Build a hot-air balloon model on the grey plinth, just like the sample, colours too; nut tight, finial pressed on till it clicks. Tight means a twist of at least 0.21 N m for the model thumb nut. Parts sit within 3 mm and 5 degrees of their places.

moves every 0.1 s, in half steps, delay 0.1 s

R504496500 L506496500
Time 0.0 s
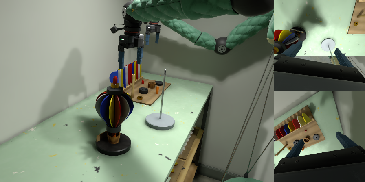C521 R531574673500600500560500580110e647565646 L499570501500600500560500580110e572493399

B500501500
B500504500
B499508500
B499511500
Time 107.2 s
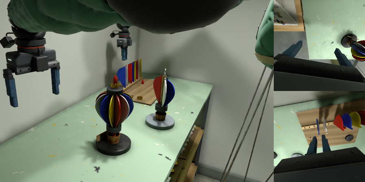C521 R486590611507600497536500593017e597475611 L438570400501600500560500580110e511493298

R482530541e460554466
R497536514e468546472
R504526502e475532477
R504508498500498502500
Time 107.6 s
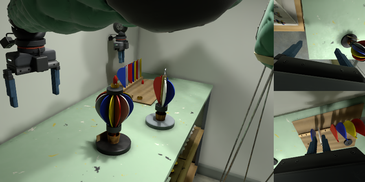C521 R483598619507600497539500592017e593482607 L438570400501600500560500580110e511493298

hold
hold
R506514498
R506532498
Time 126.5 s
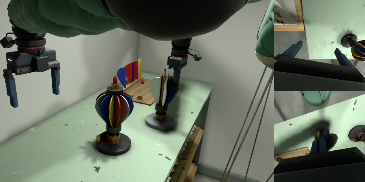C521 R549589501500600500454500411003e585468602 L438570400500600500560500580110e511494298

hold
hold
hold
hold
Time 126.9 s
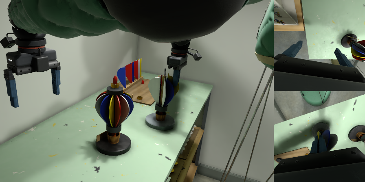C521 R549589501500600500454500411003e585468602 L438570400500600500560500580110e511495298

hold
R504500500
R504502500
R502504500
R502506500
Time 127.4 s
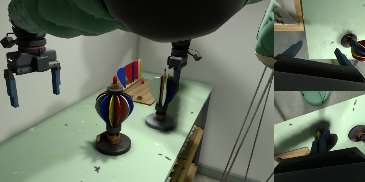C521 R549589501500600500454500411003e585468602 L438570400500600500560500580110e511495298

R502498500 L504496500
hold
R504494502
hold
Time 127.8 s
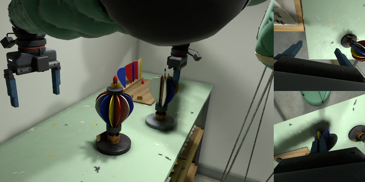C521 R549589501500600500454500411003e585468602 L438570401501600500560500580110e511495298

hold
hold
hold
R508488498
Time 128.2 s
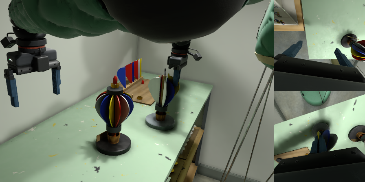C521 R549589501500600500454500411003e585468602 L438570401500600500560500580110e511495298

R514480493
R519482489
R525492487
R522496491
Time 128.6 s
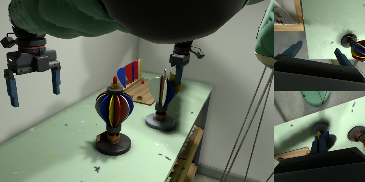C521 R551586499500600500454500411003e585467603 L438570401501600500560500580110e511495298

R512498495
hold
R504498500
hold
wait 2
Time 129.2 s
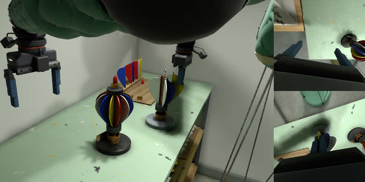C521 R553586498500600500454500411003e585468602 L438570401501600500560500580110e511495298

R500500502
R496500504
R492500506
R492500506
R494502504
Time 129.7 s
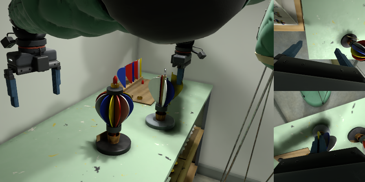C521 R552587499500600500454500411003e585467603 L438570401500600500560500580110e511495298

R494502504
R494500506
R494500506
R494502504
